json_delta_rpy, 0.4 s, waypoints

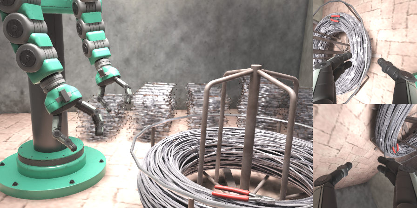R 575 -567 468, 54 3 -84, 50 79 35, 59, tips 0 -39 145, 12 38 147, -12 38 147. L 482 -204 460, 50 -22 -84, -85 -29 -43, 60, tips 0 39 145, 12 -37 146, -12 -38 146. Camera 1023 -1245 771, -34 91 -25, 93 36 2

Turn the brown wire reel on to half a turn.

{"right": {"position": {"x": 0.0, "y": 0.0, "z": 0.1}, "grip": 0.48, "thumb": {"thumb_x": 0.0, "thumb_y": -0.3, "thumb_z": 0.0}, "index": {"index_x": 0.0, "index_y": -0.2, "index_z": -0.1}, "middle": {"middle_x": 0.0, "middle_y": 0.0, "middle_z": 0.1}}, "left": {"position": {"x": -3.9, "y": 0.9, "z": 6.3}, "rotation": {"roll": 0.3, "pitch": 0.1, "yaw": 0.1}, "grip": 0.48, "thumb": {"thumb_x": 0.0, "thumb_y": -0.2, "thumb_z": -0.2}, "index": {"index_x": 0.0, "index_y": -0.3, "index_z": 0.0}, "middle": {"middle_x": 0.0, "middle_y": 0.3, "middle_z": 0.4}}}
